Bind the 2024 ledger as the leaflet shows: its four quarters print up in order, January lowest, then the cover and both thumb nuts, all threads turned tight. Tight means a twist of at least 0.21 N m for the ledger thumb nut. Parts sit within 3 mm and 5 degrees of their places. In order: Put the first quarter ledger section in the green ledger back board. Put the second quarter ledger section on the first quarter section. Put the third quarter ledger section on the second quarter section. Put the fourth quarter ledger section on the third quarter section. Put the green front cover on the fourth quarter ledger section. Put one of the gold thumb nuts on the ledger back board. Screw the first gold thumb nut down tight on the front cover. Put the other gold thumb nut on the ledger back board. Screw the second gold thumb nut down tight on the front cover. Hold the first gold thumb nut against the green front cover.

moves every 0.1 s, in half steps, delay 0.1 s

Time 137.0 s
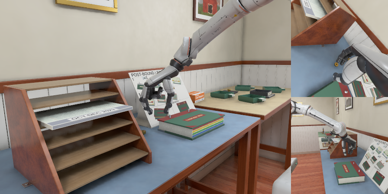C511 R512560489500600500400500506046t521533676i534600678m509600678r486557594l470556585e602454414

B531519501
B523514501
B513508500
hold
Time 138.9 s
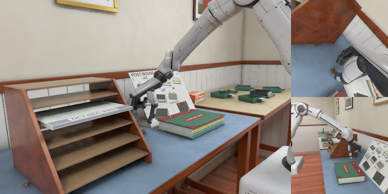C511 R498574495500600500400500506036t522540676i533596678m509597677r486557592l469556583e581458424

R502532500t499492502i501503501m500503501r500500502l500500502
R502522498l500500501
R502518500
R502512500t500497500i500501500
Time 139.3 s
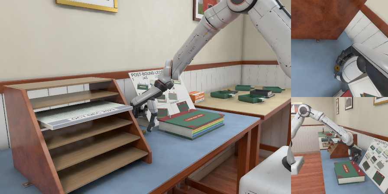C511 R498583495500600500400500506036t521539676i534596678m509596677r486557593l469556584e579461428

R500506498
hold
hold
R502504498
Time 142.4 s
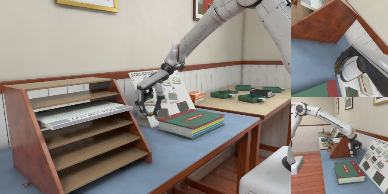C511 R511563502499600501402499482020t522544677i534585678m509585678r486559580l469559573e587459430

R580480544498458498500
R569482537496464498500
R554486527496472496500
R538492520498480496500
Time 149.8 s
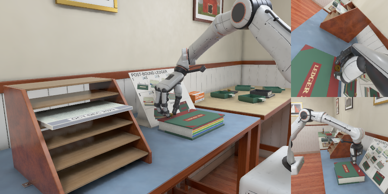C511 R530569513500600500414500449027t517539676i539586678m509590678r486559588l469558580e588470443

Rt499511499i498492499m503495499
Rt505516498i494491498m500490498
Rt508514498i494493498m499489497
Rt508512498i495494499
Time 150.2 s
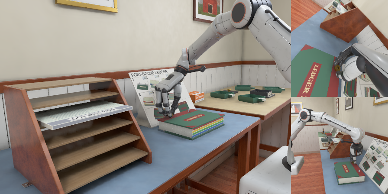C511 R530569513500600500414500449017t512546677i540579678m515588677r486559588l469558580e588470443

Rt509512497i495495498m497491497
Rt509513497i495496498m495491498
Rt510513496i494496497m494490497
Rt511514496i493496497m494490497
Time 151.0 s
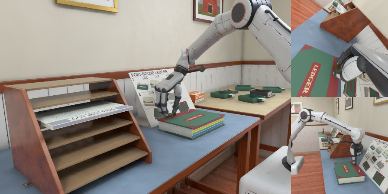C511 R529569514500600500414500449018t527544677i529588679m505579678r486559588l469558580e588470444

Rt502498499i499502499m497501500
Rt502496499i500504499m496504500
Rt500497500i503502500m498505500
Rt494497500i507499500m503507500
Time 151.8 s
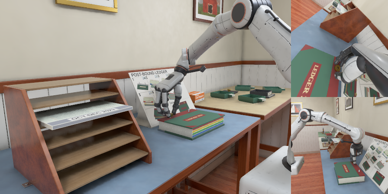C511 R530569513500600500414500449027t514540677i542584679m512591678r486559588l469558580e588470443

Rt503514498i495491498m502492498
Rt506516498i493491498m499490498
Rt508512498i495494498m498490498
Rt509512498i495495498m497491498
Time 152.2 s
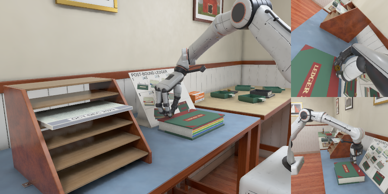C511 R530569513500600500414500449016t512546677i540579679m516588677r486559588l469558580e588470443

Rt510512497i495496498m496491497
R502500498t510513497i494496498m495491497
Rt510514496i494496497m494490497
Rt510514496i493496497m494489497
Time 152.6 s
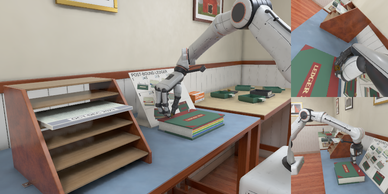C511 R530569513500600500414500449019t517544677i536583679m512586678r486559588l469558580e588470443

Rt509515495i493495497m495489497
Rt508516496i494494498m497489498
Rt506516496i496492498m498490498
Rt503500500i498501500m497500501
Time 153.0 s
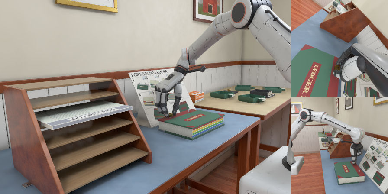C511 R530569514500600500414500449018t526544677i528588679m505579678r486559588l469558580e588470443

Rt502496500i501503499m495503500
Rt501495500m496505500
Rt497496500i506500500m501506500
Rt489498500i510496500m507508500
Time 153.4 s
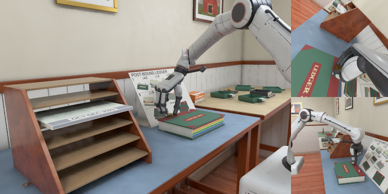C511 R530570513500600500414500449025t529541677i529591678m500582678r486559588l469558580e588470443

Rt484500500i512492500m512509500
Rt486502500i510491500m512507500
Rt493506499i503492499m508501499
Rt501512499i497492499m503494499
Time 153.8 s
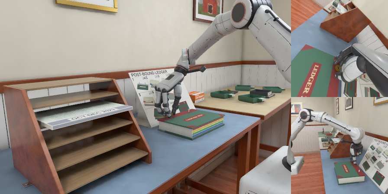C511 R530569513500600500414500449024t511542677i543581679m515592678r486559588l469558580e588470443

Rt505516497i493491498m500490498
Rt509513498i495494499m498490498
Ri496495498m498490497
Rt509512497i496496498m496491497
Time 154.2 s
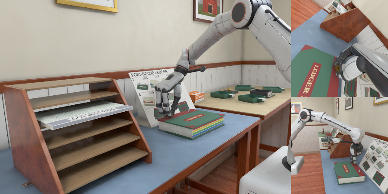C511 R530569513500600500414500449017t513545677i539579679m516588678r486559588l469558580e588470443

Rt509513496i495496497m495491497
Rt510513496i494496497m494490497
Rt510514496i493496497m495489497
Rt509515496i493495498m495489498
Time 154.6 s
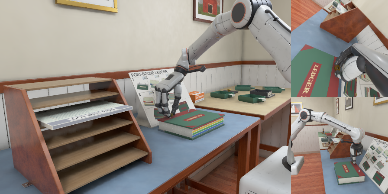C511 R530570513500600500414500449019t519544677i535584678m511585677r486559588l469558580e588470443

Rt508516496i493494498m496489498
Rt507516496i495493498m497489498
Rt504501500i497501500m497498500
Rt503498500i500503500m496501500
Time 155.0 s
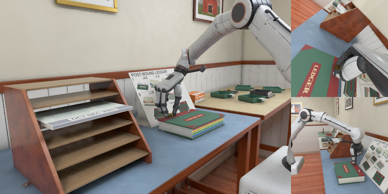C511 R530569514500600500414500449018t527544677i528588679m505579678r486559588l469558580e588470443

Rt502496499i501504499m495503500
Rt499497499i504502499m498505500
Rt492497500i508498500m504508500
Rt485499500i512493500m511509500
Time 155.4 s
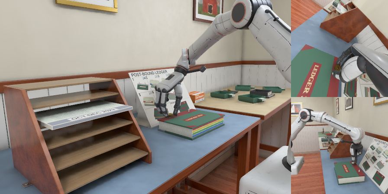C511 R530570513500600500414500449026t528540677i530591678m501583678r486559588l469558580e588470443

Rt484501500i511490500m513508500
Rt490504500i506491500m510503500
Rt498510499i499492499m505496499
Rt504515498i495491498m501491498
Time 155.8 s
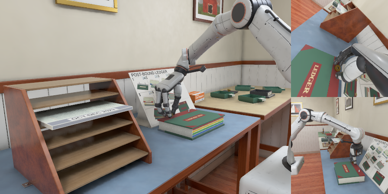C511 R530569513500600500414500449020t512543677i542580679m515590678r486559588l469558580e588470443

Rt506516497i494492497m499490497
Rt508512498i495495498m498490497
Rt509512497m497490497
Rt510512497i495496498m496490497
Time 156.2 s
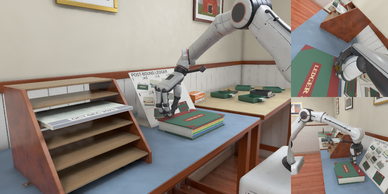C511 R530569513500600500414500449017t513545677i539579678m516588678r486559588l469558580e588470443

Rt510513496i494496498m494490497
Rt510514496i493496497m494489497
Rt509515496i493496497m494489497
Rt508515496i494495497m495489497
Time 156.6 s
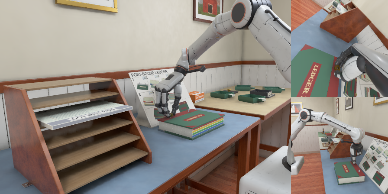C511 R530570513500600500414500449019t521544677i534585679m510584678r486559588l469558580e588470443

Rt506516496i495494498m497489498
Rt505516496i496493498
Rt503499500i499502500m497500500
Rt502496500i501504500m495502500
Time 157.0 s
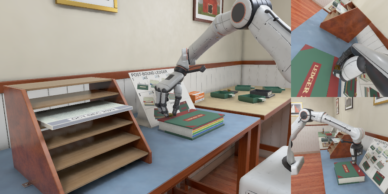C511 R530569514500600500414500449018t529544677i527588679m505579678r486559588l469558580e588470443

Rt500495500i503503500m496504500
R500500498t494496500i506500500m501506500
Rt488498500i510495500m508509500
Rt484501500i512491500m512509500
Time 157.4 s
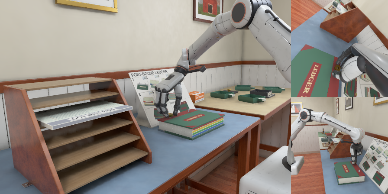C511 R530570513500600500414500449027t526540677i532591679m502585678r486559588l469558580e588470443

Rt487503500i509491500m511505500
Rt495507499i502492499m507499499
Rt502513498i496491498m502493498
Rt506516497i493491498m500490498
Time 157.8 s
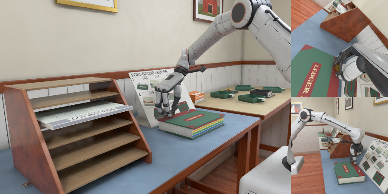C511 R530570513500600500414500449018t512545677i541579678m515589677r486559588l469558580e588470444

Rt508513498i495494499m498490498
Rt509512497i495495498
Rt510513497i495495497m496491497
Rt510513497i494496497m495491497
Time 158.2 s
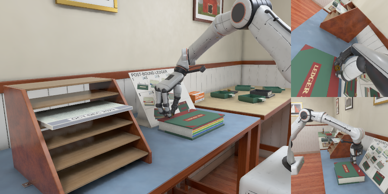C511 R529570513500600500414500449018t514544677i539580679m515587678r486559588l469558580e588470444

R502498498t510514496i494496497m495490497
Rt509515496i493495497m495490497
Rt509515495i493495497m495489497
Rt507516496i494494498
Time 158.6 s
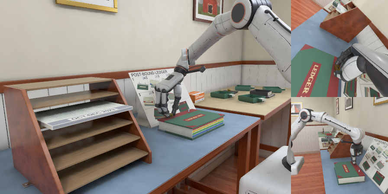C511 R529570514500600500414500449019t522544677i533586679m509583678r486559588l469558580e588470444

Rt506516496i495493498m498490498
Rt502500500i498501500m497499501
Rt502497499i500503499m495502500
Rt501496500i502504499
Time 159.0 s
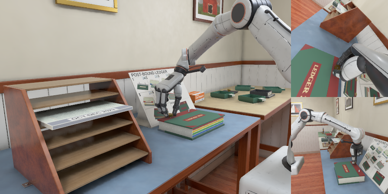C511 R530570514500600500414500449019t528544677i527589679m504579678r486559588l469558580e588470444

Rt497496500i505501500m499505500
Rt490497500i509497500m506508500
Rt485499500i512492500m511509500
Rt485501500i511491500m513508500
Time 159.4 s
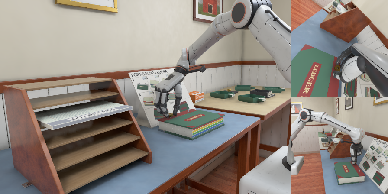C511 R530570513500600500414500449027t520539677i537588678m507588678r486559588l469558580e588470444

Rt492505500i505492500m508502500
Rt499511499i498492499m504495499
Rt505516497i494491498m500490498
Rt509514498i494493499m499489498
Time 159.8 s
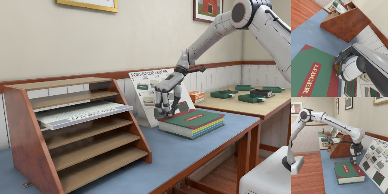C511 R530570513500600500414500449018t512545677i541579678m515589677r486559588l469558580e588470444

hold
Rt509513497i495495498m497491497
Rt509513497i495496497m495491497
Rt510514496i494496497m494490497
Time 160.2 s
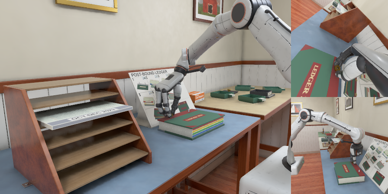C511 R530570513500600500414500449018t515544677i538581679m514586678r486559588l469558580e588470444

Rt511514496i493496497m494490497
Rt510515495i493495497m495489497
Rt509516495i493494497m496489497
Ri494493497
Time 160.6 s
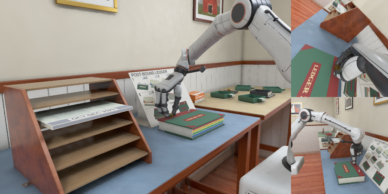C511 R529570514500600500414500449019t524544677i532586679m507582677r486559588l469558580e588470444

Rt503501500i497500500m497498501
Rt502498500i499502500m496501501
Rt502496500i501504499m495503500
Rt500496500i503502499m497504500
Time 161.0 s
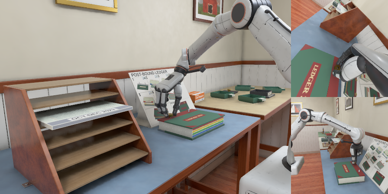C511 R530570514500600500414500449021t528543677i528589679m503580678r486559588l469558580e588470444

Rt493497500i508499500m503507500
Rt487499500i511494500m510509500
Rt484501500i512491500m513508500
Rt489503500i507491500m510504500
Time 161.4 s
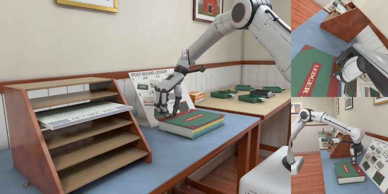C511 R530570513500600500414500449027t519539677i538587678m508589678r486559588l469558580e588470444

Rt496508499i501492499m505498499
Rt503514498i495491498m501492498
Rt506516497i493491498m499490498
Rt508513498i495494499m499491498
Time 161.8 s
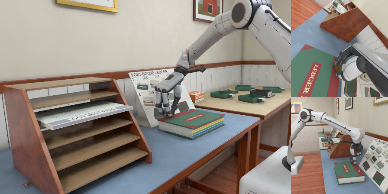C511 R530570513500600500414500449017t512546677i541579678m515588677r486559588l469558580e588470444

Rt509512497i495495498m498491497
Rt509512497i495496498m496491497
Rt510513496i494496497m495491497
Rt510514496i494496497m494490497
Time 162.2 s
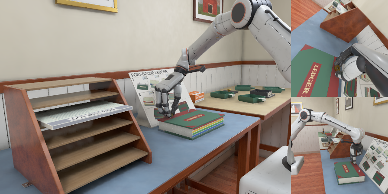C511 R530570513500600500414500449019t517544677i537582679m513586678r486559588l469558580e588470444

Rt510515496i493496497m495489497
Rt509515496i493495498m495489498
Rt508516496i494494498m496489498
Ri496493497
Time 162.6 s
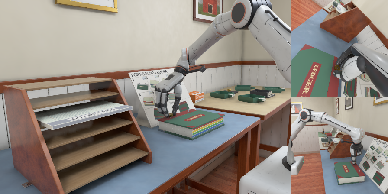C511 R530570514500600500414500449019t525544677i530587679m506581678r486559588l469558580e588470444

Rt503500499i499501499m497500500
Rt502496499i501503499m496504500
Rt501496500i502503500
Rt496496500i505500500m500507500
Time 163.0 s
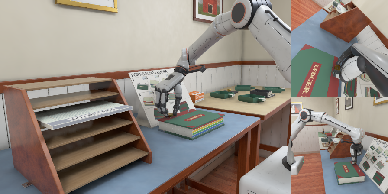C511 R530570513500600500414500449022t529542676i528590678m502580677r486559588l469558580e588470444

Rt489498500i510496500m507508500
Rt484500500i512492500m512509500
Rt486501500i510491500m512507500
Rt493506500i503492500m507501500
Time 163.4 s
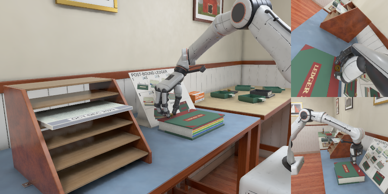C511 R530570513500600500414500449027t516540677i540585678m510590678r486559588l469558580e588470444

Rt501512499i497492499m503494499
Rt505517498i493491498m500490498
Rt508513498i495494498m499490498
Rt508512497i496495498
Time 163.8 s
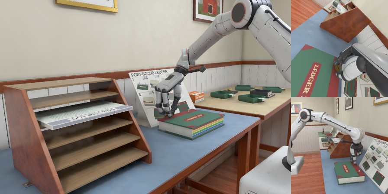C511 R530570513500600500414500449016t513546677i539579679m516588678r486559588l469558580e588470444

Rt509512497i496495498m496491497
R502500498t509513497i495496498m495490497
Rt510513496i493496497m494490497
Rt510514496i493496497m494489497
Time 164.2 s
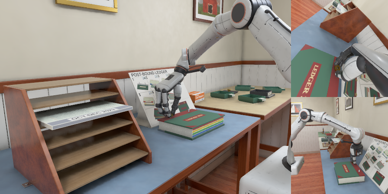C511 R530570513500600500414500449018t517545677i537582679m513586678r486559588l469558580e588470444

Rt510515495i493495497m495489497
Rt508516496i494494498m496489498
Rt507516496i495493498m498490498
Rt504501500i497501500m497498500
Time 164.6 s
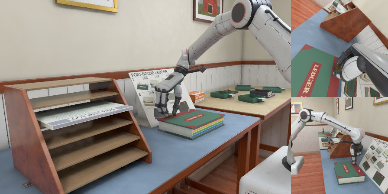C511 R530570514500600500414500449019t525544677i529587679m506580678r486559588l469558580e588470444

Rt503498500i500502499m496501500
Rt502496500i501504499m495503500
Rt499496499i504502499m498505500
Rt492497500i508498500m504508500
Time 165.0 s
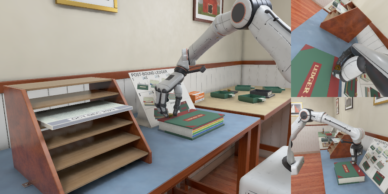C511 R530570513500600500414500449024t529541677i529591678m501581678r486559588l469558580e588470444

Rt486499500i512493500m511509500
Rt484501500i511490500m513508500
Rt490504500i506491500m510503500
Rt498510499i499492499m505496499
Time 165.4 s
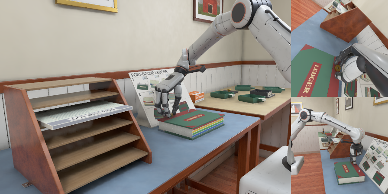C511 R530570513500600500414500449026t513540677i542583678m513591678r486559588l469558580e588470444

Rt504515498i494491498m501491498
Rt506516497i494492498m499490498
Rt508512498i495495499m498490498
Rt509512497m497490497
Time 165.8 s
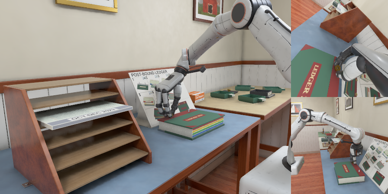C511 R530570513500600500414500449017t513545677i539579679m516588678r486559588l469558580e588470444

Rt510513497i495496498m495490497
Rt509513496i494496497m494490496
Rt509514496i493496497m494489497
Rt509515496i493496497m495489497
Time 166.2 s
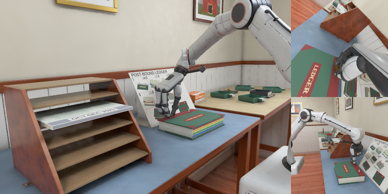C511 R530570513500600500414500449019t519544677i536583679m511586678r486559588l469558580e588470444

Rt508515495i494495497m496489497
Rt507516495i495494497m497489497
Rt505516496i496493498m498490497
Rt502499500i499502500m496499500
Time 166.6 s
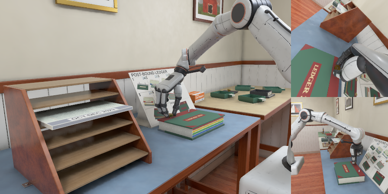C511 R530570514500600500414500449018t527545677i528588678m506580678r486559588l469558580e588470444

Rt502496500i501504500m495502500
Rt500495500i503503500m496504500
Rt495496500i506500500m502507500
Rt488498500i510495500m508509500
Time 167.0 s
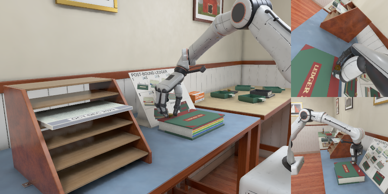C511 R530570513500600500414500449025t529541677i530591679m500582678r486559588l469558580e588470444

Rt484500500i512491500m513509500
Rt487503500i509491500m511505500
Rt494507499i502492499m507499499
Rt502513498i496491498m502493498
